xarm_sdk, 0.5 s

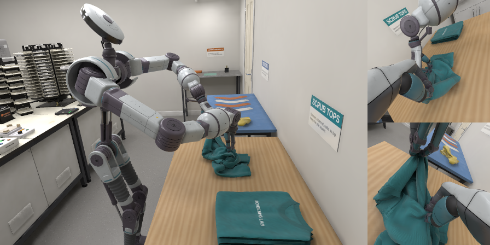R 688 45 75, -4 -20 -98, 17 96 -20, 0, tips 21 47 154, 31 63 155, 4 59 153. L 566 173 170, 0 0 -100, -74 68 0, 0, tips 20 -54 153, 31 -62 154, 3 -61 155. Base. Camera 609 -1318 763, -13 93 -35, 99 11 -7
right.set_servo_cartesian([687.9, 45.1, 75.5, -168.3, -0.2, 169.7])
right.set_gripper_position(0)
right.move_thumb(20.6, 47.1, 153.8)
right.move_index(30.8, 63.4, 155.2)
right.move_middle(3.7, 59.3, 153.2)
left.set_servo_cartesian([566.3, 172.7, 170.4, -179.9, -0.2, -132.5])
left.set_gripper_position(0)
left.move_thumb(20.4, -53.9, 152.8)
left.move_index(30.9, -62.4, 154.3)
left.move_middle(3.0, -61.4, 154.8)
base.move(0.0, 0.0, 0.0)

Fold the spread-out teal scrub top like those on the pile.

right.set_servo_cartesian([685.6, 37.0, 103.2, -170.7, -0.3, 167.5])
right.set_gripper_position(4)
right.move_thumb(26.0, 85.9, 135.4)
right.move_index(27.8, 36.7, 142.3)
right.move_middle(6.9, 50.2, 148.2)
left.set_servo_cartesian([572.7, 172.7, 187.5, -178.4, -0.4, -131.0])
left.move_thumb(26.5, -88.7, 135.4)
left.move_index(28.2, -40.3, 143.2)
left.move_middle(6.6, -48.2, 147.6)
base.move(-0.1, 0.0, 0.0)
